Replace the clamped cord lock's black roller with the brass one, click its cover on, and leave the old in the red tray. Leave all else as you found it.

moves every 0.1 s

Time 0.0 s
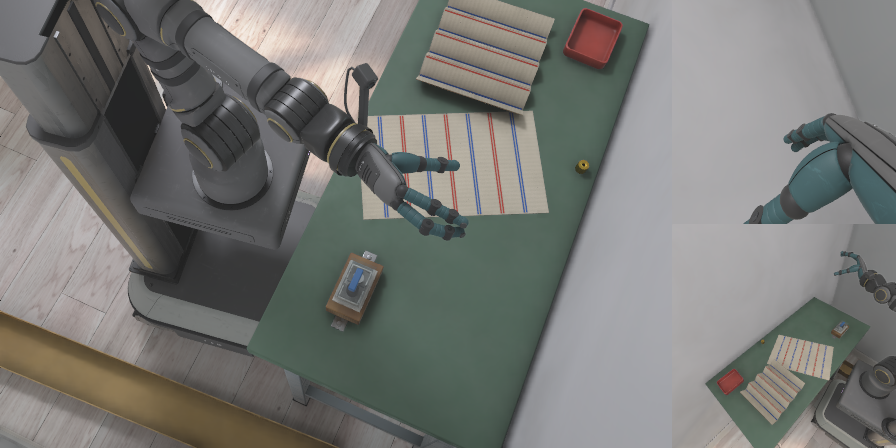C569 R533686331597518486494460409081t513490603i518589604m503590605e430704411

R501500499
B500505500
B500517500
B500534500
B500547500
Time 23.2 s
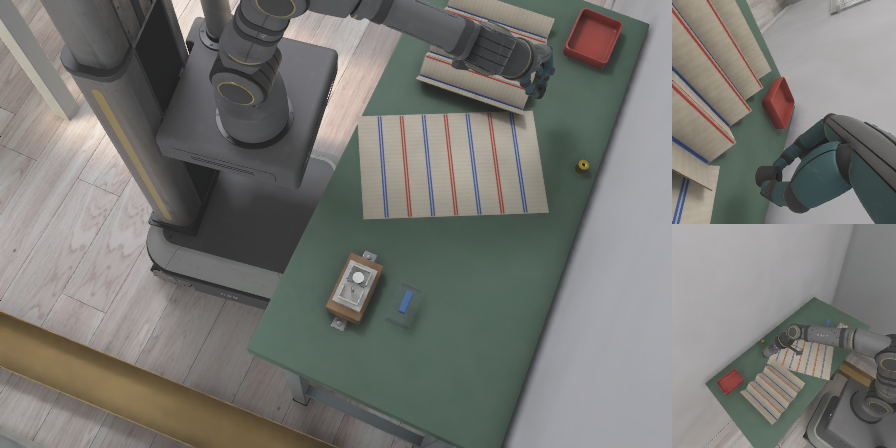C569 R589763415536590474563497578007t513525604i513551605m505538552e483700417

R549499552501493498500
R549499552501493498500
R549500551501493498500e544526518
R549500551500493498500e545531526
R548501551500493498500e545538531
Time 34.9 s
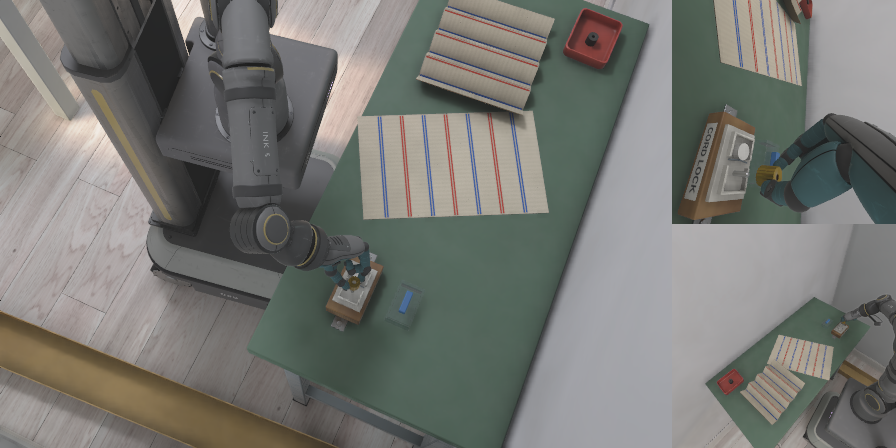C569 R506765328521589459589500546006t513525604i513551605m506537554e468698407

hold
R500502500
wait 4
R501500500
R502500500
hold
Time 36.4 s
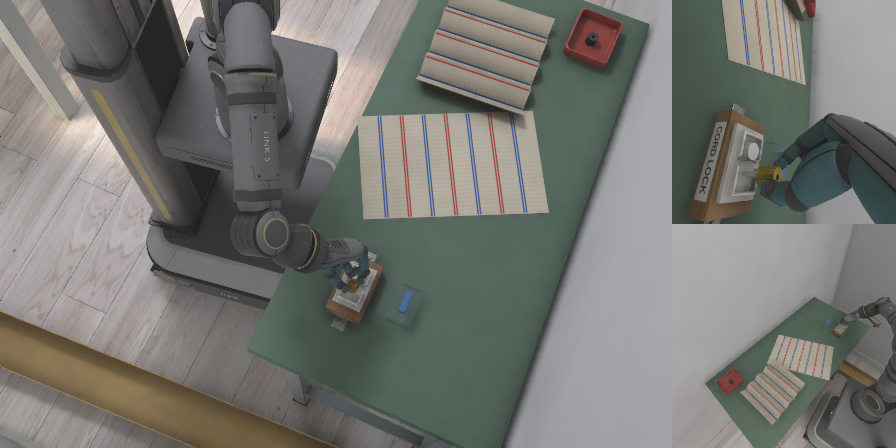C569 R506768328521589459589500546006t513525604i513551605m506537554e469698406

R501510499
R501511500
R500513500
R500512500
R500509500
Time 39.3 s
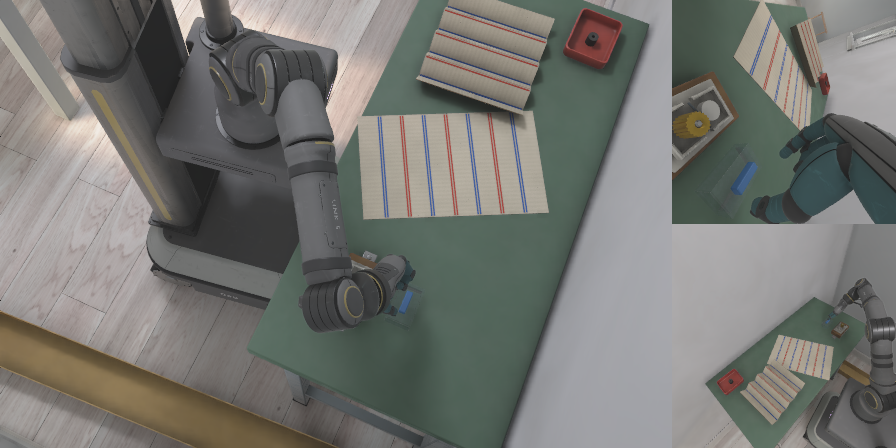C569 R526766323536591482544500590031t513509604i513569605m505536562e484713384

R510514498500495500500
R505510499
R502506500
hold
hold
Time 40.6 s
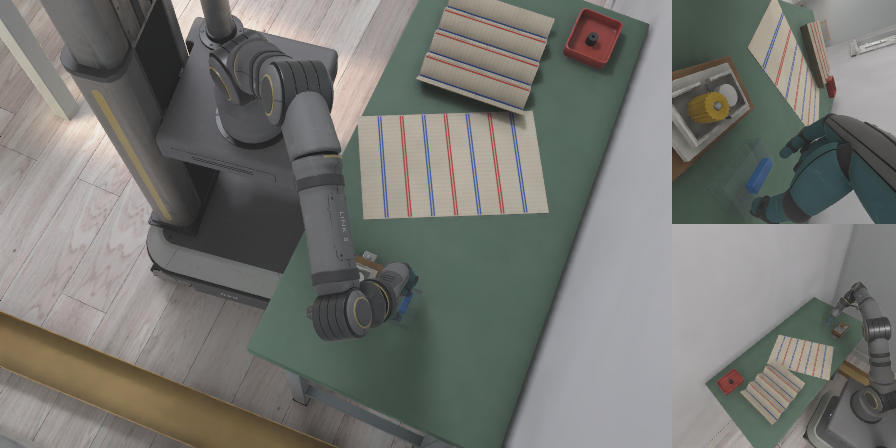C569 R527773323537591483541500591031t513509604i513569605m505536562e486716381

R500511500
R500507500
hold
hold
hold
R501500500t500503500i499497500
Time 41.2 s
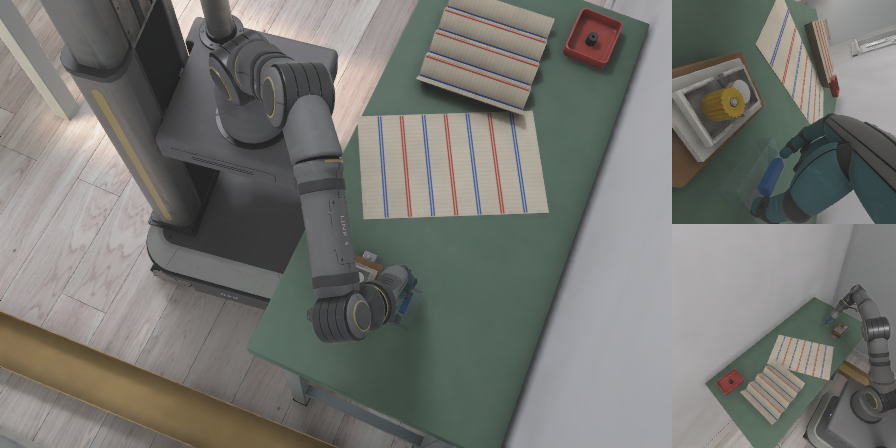C569 R527776323537591483541500591031t513509604i513569605m505536562e487717381

R502501501t500505500i499495500
Rt500505500i500495500
Rt500505500i500495500
Rt500504500i500495500
R500499500t500504500i500495500
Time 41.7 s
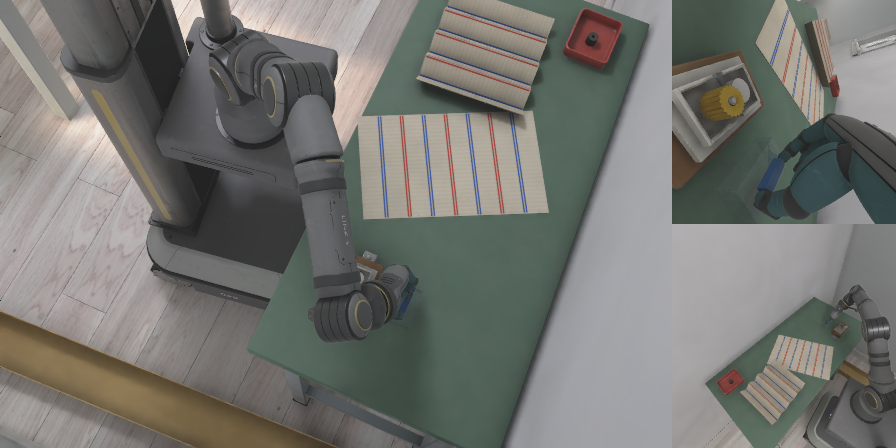C569 R527776323537591483541500591022t513515605i512563605m505536562e487717381

R500495500t500501500i500499500
R500488500t500506499i501494499m500500499
R500475500t501512498i502488498m500500497
R498463501t501515497i502485497
R487456504m500500497
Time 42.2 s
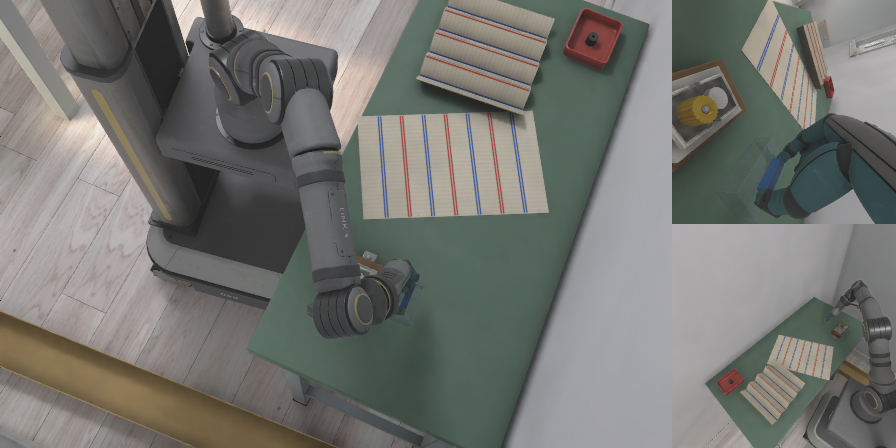C569 R527768324537591483541500591020t513516604i513561605m505536560e486715382

R474455509t501516497i501484496m500500497
R458468514
R450483517m500500497
R454502516
R466514512
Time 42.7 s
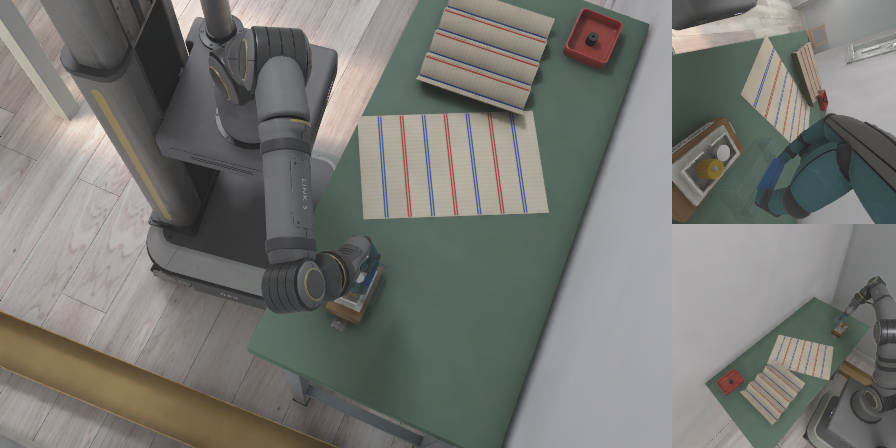C569 R510759329537591483542500591020t513517605i512561605m505537556e479708389

R481520507m500500498
R492520503
R498513501
R500507500m500501499
hold
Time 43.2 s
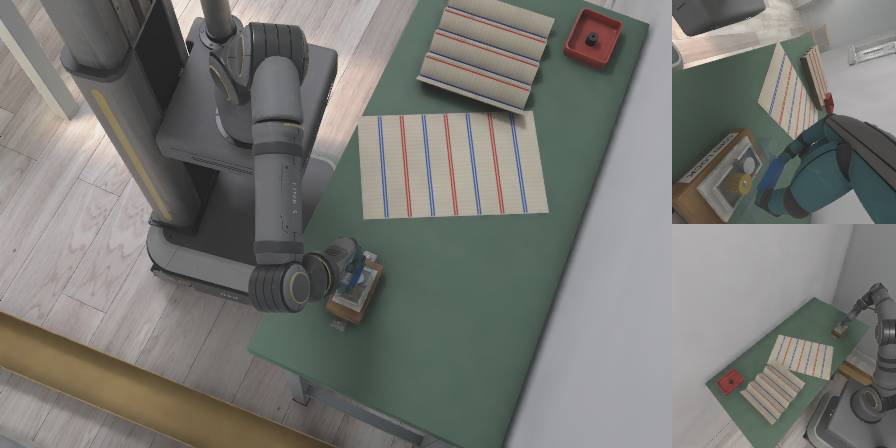C569 R507765330537591483541500591020t513517605i512561605m505537554e478707390

hold
hold
R501503500499500500500
R502506501
R502509501
R501509500
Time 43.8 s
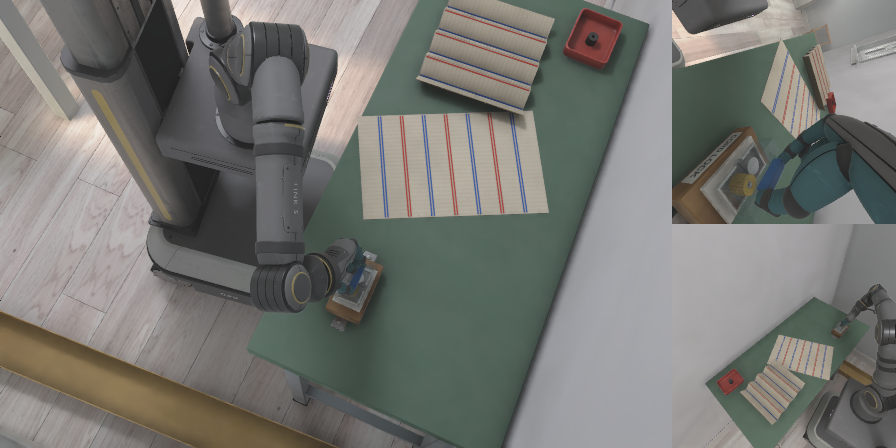C569 R507767331537591482541501591020t513517605i512561605m505537553e478707390

R500509500
R500509500
R501509500
R501511500500499500500
hold
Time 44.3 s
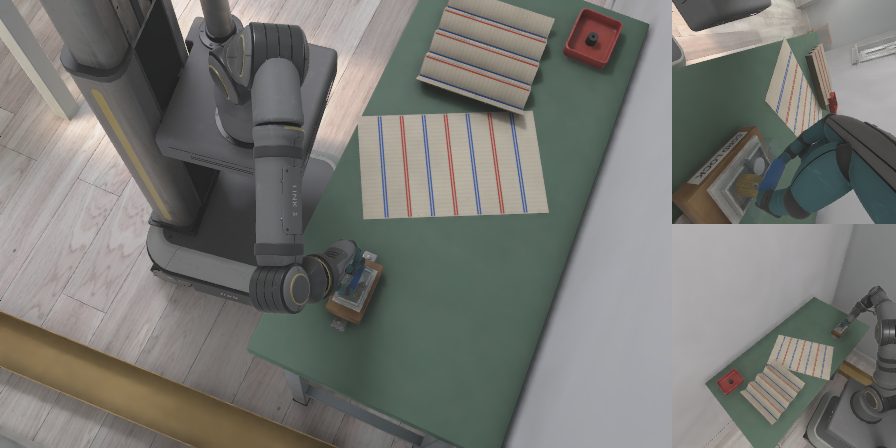C569 R507769331538591482541501591020t512516605i512560605m505537553e478707390

hold
hold
R502507499
R502503499
R502500499
R501497499
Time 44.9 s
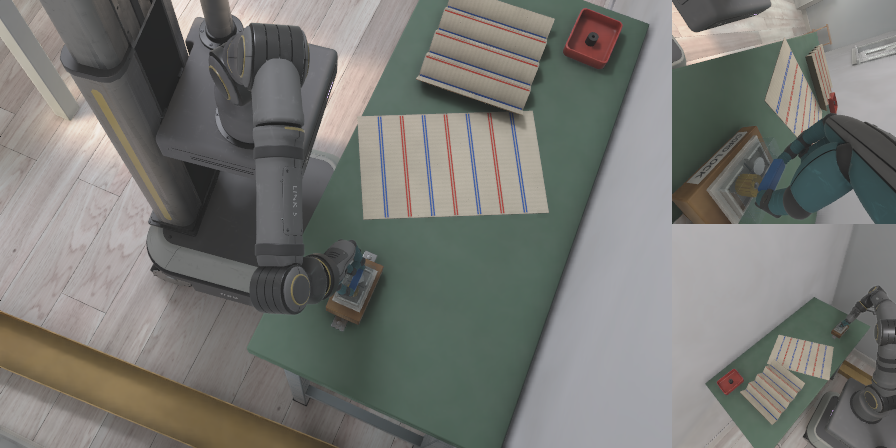C569 R507769331538591482541501591020t512516605i512560605m505537553e478707390

R501497500
R501497500500500500500
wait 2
Rt500512498i502488498
R500499500t500504499i501496499
Rt500499500i500501500
Ri499501500
Rt499498500i499502500
R501499500t500498500i500502500
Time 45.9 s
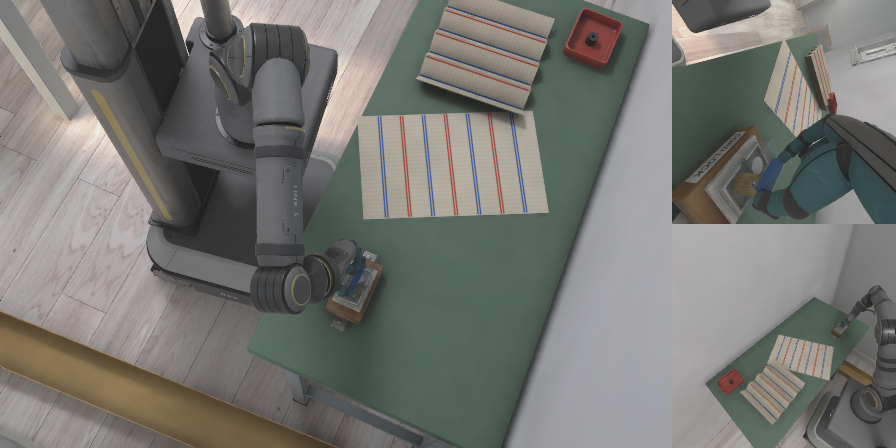C569 R507768330538591482541501591024t513514605i512563605m505537553e478707390

R501494500t500495500i500505500m500500501
R500488500t500491500i500510500m500499505
R498479499t499486500i500514500m500499506
R494472498i500513500m500499506
R485465496m500500504
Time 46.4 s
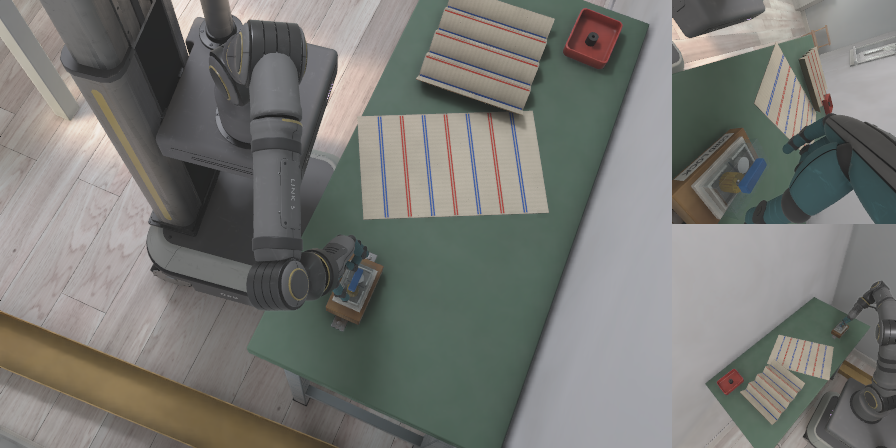C569 R506761330538591482541501591045t512500605i512579606m505536560e478706390

R476459493m500500503
R469457491
R468459490
R474468492e483502490
R481477494e480501493
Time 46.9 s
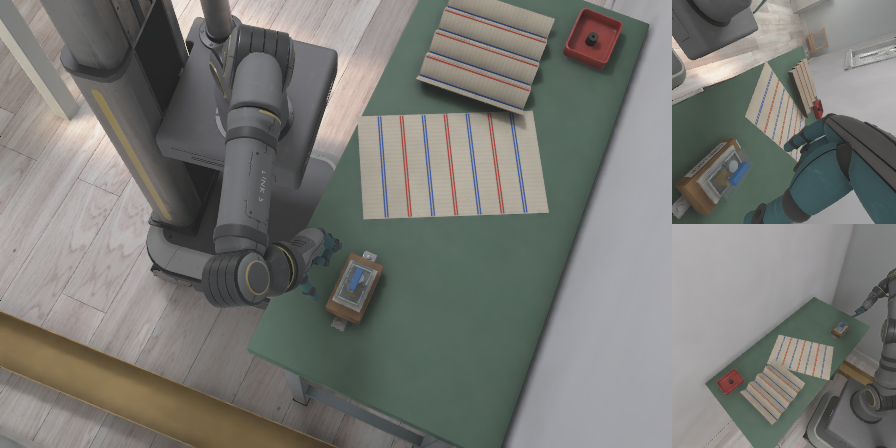C569 R495745327538591482541501591048t512498605i512581606m505536562e474707388

R490487497e483499496
hold
hold
R501499500
hold
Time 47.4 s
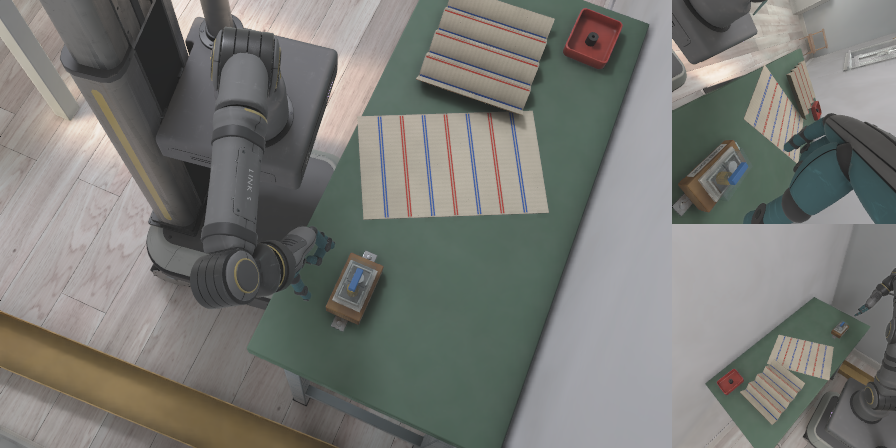C569 R493743326538591482541501591048t512498605i512581606m505536562e469706387

hold
hold
hold
hold
hold
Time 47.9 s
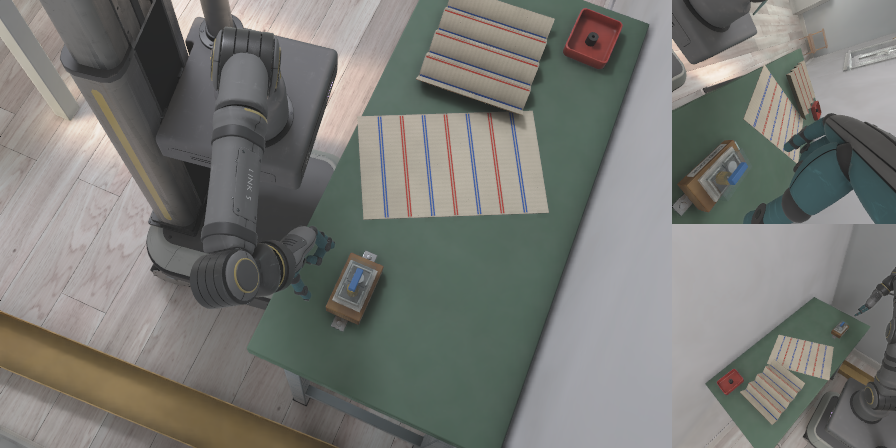C569 R493743326538591482541501591048t512498605i512581606m505536562e469706387

done
